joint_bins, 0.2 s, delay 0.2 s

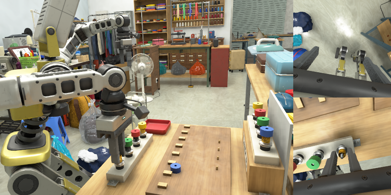R joints 77 131 -72 135 -78 90 -133, 164 -451 60, 0 0 -100, -65 -76 0, 26. L joints 135 44 -110 100 123 -97 52, 404 199 212, 0 0 -100, 0 -100 0, 110. Torso joints 285. Base. Camera 32 -1014 377, 35 89 -27, 92 -38 -6

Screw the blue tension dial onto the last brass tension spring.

120 105 146 105 131 140 131 88 128 128 128 128 128 128 128 255 128 128 128 128
